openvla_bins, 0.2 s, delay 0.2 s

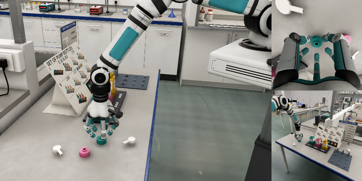R -142 169 1027, -4 91 41, -100 -5 2, 54, tips 0 -35 146, 34 -11 146, 21 28 146, -21 28 146, -33 -11 146. Base. Camera 633, 4 -91 -42

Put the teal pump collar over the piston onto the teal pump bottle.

127 137 132 128 128 128 87 128 128 128 128 128 128 128 128 128 128 128 128 128 128 128 128 128 128
